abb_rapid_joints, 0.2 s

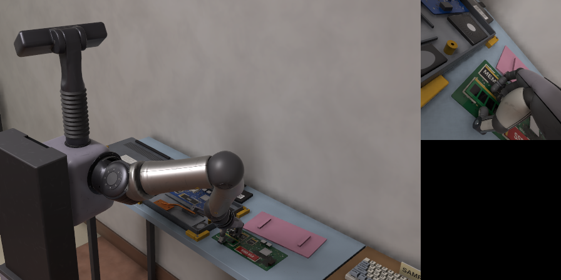R joints 144 61 -7 129 13 31 -65, 404 -259 1, 1 10 -100, 100 -9 0, 19, tips 14 17 90, 14 61 92, 5 36 62, -8 34 55. Torso joints 742. Base. Camera -699 -1060 991, 70 57 -43, 64 -77 3
MoveAbsJ [143.8,61.5,-7.3,129.2,12.6,30.9,-64.7], vmax, fine, tool0;
g_MoveTo 19.4;
Set_thumb [13.6,16.8,90.4];
Set_index [14.2,61.4,91.9];
Set_middle [5.1,36.3,61.9];
Set_ring [-8.1,33.7,55.0];
Set_torso [742.0];
Set_base [0.0,0.0,0.0];

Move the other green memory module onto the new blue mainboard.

g_MoveTo 11.4;
Set_thumb [14.5,21.2,90.4];
Set_index [14.2,53.8,91.9];
Set_middle [5.1,36.7,61.6];
Set_ring [-8.1,34.0,54.3];
